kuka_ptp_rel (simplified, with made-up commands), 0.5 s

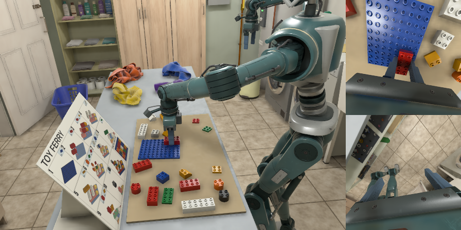R joints -13 117 19 123 -65 80 -142, 346 -333 249, 0 0 -100, 0 -100 0, 110. L joints 92 73 -115 100 -93 67 -123, 413 407 35, 0 -1 -100, 50 -87 1, 31. Torso joints 437. Base. Camera -108 1189 644, 48 -74 -47, -85 -52 -5

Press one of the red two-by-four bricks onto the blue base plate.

R: PTP_REL {A1 -0.40, A2 0.43, A3 0.35, A4 -0.27, A5 0.30, A6 -0.10, A7 -0.04}
L: PTP_REL {A1 1.35, A2 -1.24, A3 -3.30, A4 -1.05, A5 0.45, A6 -1.73, A7 0.06}
L: GRIP(20.7)
SET_torso({t1 -1.0})
